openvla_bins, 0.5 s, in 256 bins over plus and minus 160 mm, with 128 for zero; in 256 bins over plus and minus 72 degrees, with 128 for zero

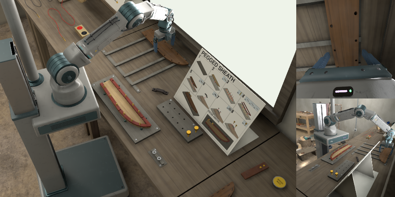R 92 -300 2075, 0 66 75, 85 -40 35, 105. Base. Camera 2190, -1 -66 -75

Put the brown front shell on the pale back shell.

128 129 130 128 128 127 150 128 128 128
